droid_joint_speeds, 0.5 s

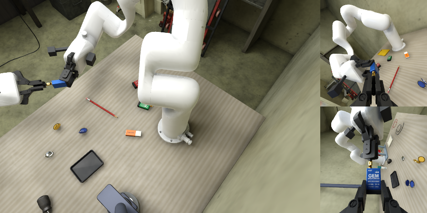R joints -58 42 54 121 39 87 -57, 417 -171 189, -46 89 -5, 20 5 -98, 29. L joints 3 36 23 101 67 82 -169, 450 -80 207, -53 -84 -15, -64 50 -58, 6. Camera -101 -55 757, 31 -37 -88, -76 -65 0

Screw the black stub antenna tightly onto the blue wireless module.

[0.00, 0.00, 0.00, 0.00, 0.00, 0.00, 0.00, 1.00, 0.00, 0.00, 0.00, 0.00, 0.00, 0.00, 0.00, 0.76]
